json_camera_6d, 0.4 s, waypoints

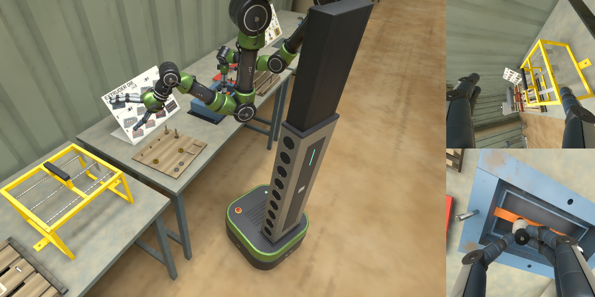R 8 -423 1737, -1 76 65, -5 65 -76, 16, tips 0 -17 144, 12 17 146, -12 17 146. L -374 -130 1014, -91 41 6, 32 63 71, 126, tips 0 75 145, 12 -74 147, -12 -74 147. Base. Camera 1846, 1 -73 -68
{"right": {"position": [0.008, -0.423, 1.737], "rotation": [0.999, 0.037, -0.031, -0.047, 0.645, -0.763], "gripper": 0.016, "thumb": [0.000, -0.017, 0.144], "index": [0.012, 0.017, 0.146], "middle": [-0.012, 0.017, 0.146]}, "left": {"position": [-0.374, -0.130, 1.014], "rotation": [-0.253, -0.664, 0.704, 0.322, 0.629, 0.708], "gripper": 0.126, "thumb": [0.000, 0.075, 0.145], "index": [0.012, -0.074, 0.147], "middle": [-0.012, -0.074, 0.147]}, "base": [0.000, 0.000, 0.000]}

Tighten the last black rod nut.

{"right": {"position": [0.009, -0.423, 1.736], "rotation": [0.863, 0.348, -0.367, -0.505, 0.548, -0.667], "gripper": 0.000, "thumb": [0.000, 0.005, 0.133], "index": [0.012, -0.002, 0.138], "middle": [-0.012, -0.003, 0.137]}, "left": {"position": [-0.374, -0.131, 1.014], "rotation": [-0.253, -0.664, 0.704, 0.321, 0.629, 0.708], "gripper": 0.126, "thumb": [0.000, 0.075, 0.145], "index": [0.012, -0.074, 0.147], "middle": [-0.012, -0.074, 0.147]}, "base": [0.000, 0.000, 0.000]}
